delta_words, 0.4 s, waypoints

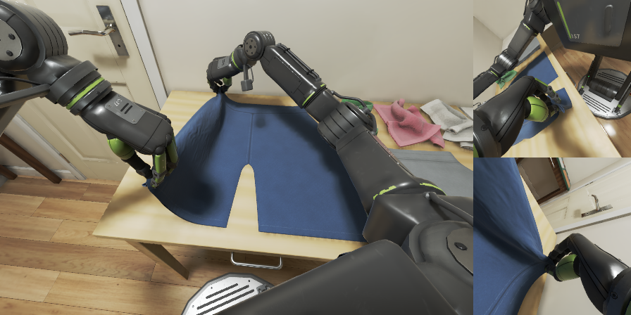R -59 375 616, -6 90 43, -99 -10 7, 2, tips 15 36 125, 21 54 126, 4 53 127, -13 47 121, -27 49 110. L -141 277 189, -6 100 -7, -99 -6 11, 0, tips 16 -41 124, 28 -51 124, 4 -51 126, -13 -47 121, -27 -49 110. Base. Head -20 50. Camera 1246, 0 77 64, 100 0 0

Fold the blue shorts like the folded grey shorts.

R right 6 up 4 tipleft 2 close 2t502522492i499489496m501490495r500500500l500500500 L right 25 up 15 near 3 tipnear 1 tipleft 2t504467482i492515493m500510494r500500500l500500500 B500500500
